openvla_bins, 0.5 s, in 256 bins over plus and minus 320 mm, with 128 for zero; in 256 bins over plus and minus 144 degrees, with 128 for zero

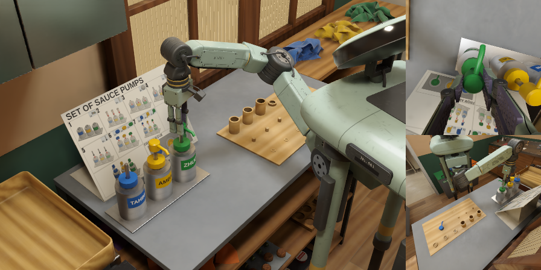R -69 -31 1436, 2 80 60, -48 53 -70, 32. Base. Camera 1042, -3 -80 -60

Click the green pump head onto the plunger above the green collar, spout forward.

128 130 129 128 128 128 49 128 128 128
